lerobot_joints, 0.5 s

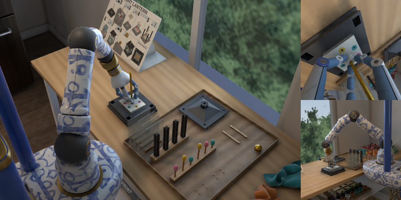R joints -46 42 1 96 -34 54 130, 462 259 65, 24 -39 -89, 43 -78 46, 20, tips 0 -19 145, 15 9 145, -16 8 145. Torso joints 579. Base. Camera -173 -707 1135, 45 58 -68, 79 -61 0
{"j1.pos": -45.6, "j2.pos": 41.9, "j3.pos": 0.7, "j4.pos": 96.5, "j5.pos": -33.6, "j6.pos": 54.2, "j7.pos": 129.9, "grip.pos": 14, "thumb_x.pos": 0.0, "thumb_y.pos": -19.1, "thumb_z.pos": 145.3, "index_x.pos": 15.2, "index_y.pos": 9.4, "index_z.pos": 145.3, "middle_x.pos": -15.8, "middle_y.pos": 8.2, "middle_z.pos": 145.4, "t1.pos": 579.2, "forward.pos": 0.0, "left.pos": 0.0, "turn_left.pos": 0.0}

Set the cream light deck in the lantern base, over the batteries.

{"j1.pos": -45.7, "j2.pos": 41.8, "j3.pos": 0.5, "j4.pos": 97.9, "j5.pos": -35.0, "j6.pos": 52.1, "j7.pos": 128.9, "grip.pos": 15, "thumb_x.pos": 0.0, "thumb_y.pos": -18.4, "thumb_z.pos": 144.3, "index_x.pos": 16.1, "index_y.pos": 10.4, "index_z.pos": 145.8, "middle_x.pos": -17.1, "middle_y.pos": 8.6, "middle_z.pos": 144.9, "t1.pos": 578.9, "forward.pos": 0.1, "left.pos": -0.1, "turn_left.pos": 0.0}
